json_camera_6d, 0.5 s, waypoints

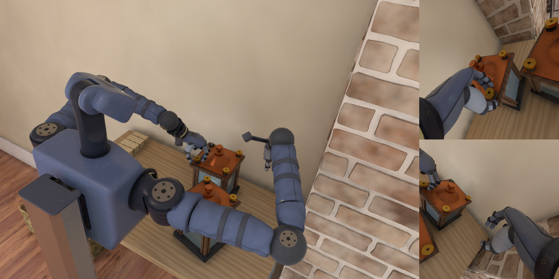R 204 80 1223, -6 76 65, 19 -63 75, 37, tips 15 21 125, 23 72 125, 6 73 125, -10 40 66, -21 39 59. L -52 78 1412, -3 79 61, -97 14 -22, 33, tips 15 -23 124, 24 -71 126, 6 -71 126, -10 -40 66, -22 -39 59. Base. Camera 1994, 7 -79 -61
{"right": {"position": [0.204, 0.080, 1.223], "rotation": [-0.980, -0.168, 0.104, 0.188, -0.631, 0.752], "gripper": 0.037, "thumb": [0.015, 0.021, 0.125], "index": [0.023, 0.072, 0.125], "middle": [0.006, 0.073, 0.125], "ring": [-0.010, 0.040, 0.066], "little": [-0.021, 0.039, 0.059]}, "left": {"position": [-0.052, 0.078, 1.412], "rotation": [0.261, 0.598, -0.758, -0.965, 0.141, -0.221], "gripper": 0.033, "thumb": [0.015, -0.023, 0.124], "index": [0.024, -0.071, 0.126], "middle": [0.006, -0.071, 0.126], "ring": [-0.010, -0.040, 0.066], "little": [-0.022, -0.039, 0.059]}, "base": [0.000, 0.000, 0.000]}

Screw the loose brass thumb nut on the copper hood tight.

{"right": {"position": [0.205, 0.081, 1.222], "rotation": [-0.980, -0.168, 0.103, 0.188, -0.631, 0.752], "gripper": 0.037, "thumb": [0.015, 0.020, 0.125], "index": [0.023, 0.073, 0.125], "middle": [0.006, 0.073, 0.125], "ring": [-0.010, 0.040, 0.066], "little": [-0.021, 0.039, 0.059]}, "left": {"position": [-0.049, 0.078, 1.410], "rotation": [0.901, 0.309, -0.304, -0.431, 0.568, -0.701], "gripper": 0.033, "thumb": [0.015, -0.022, 0.124], "index": [0.024, -0.071, 0.126], "middle": [0.006, -0.071, 0.126], "ring": [-0.010, -0.040, 0.066], "little": [-0.021, -0.040, 0.058]}, "base": [0.000, 0.000, 0.000]}
